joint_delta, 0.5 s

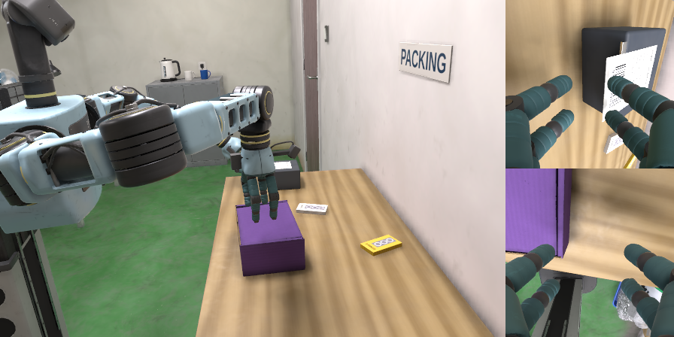R joints 108 44 -101 101 -77 89 -34, 475 -170 199, 0 0 -100, -1 -100 0, 60, tips 19 -38 131, 19 38 131, -19 39 131, -19 -38 131. L joints 98 78 -121 89 -84 23 -5, 585 443 80, 68 -15 -72, 70 -15 69, 30, tips 19 23 131, 19 -23 131, -19 -23 131, -19 23 131. Torso joints 651. Base. Camera 322 -915 548, 18 93 -33, 97 -21 -7

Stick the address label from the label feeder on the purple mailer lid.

R500500500502499499501501t500500500i500500500m500500500r500500500 L474433517429550495476499t500500500i500500500m500499500r500500500 B500500500
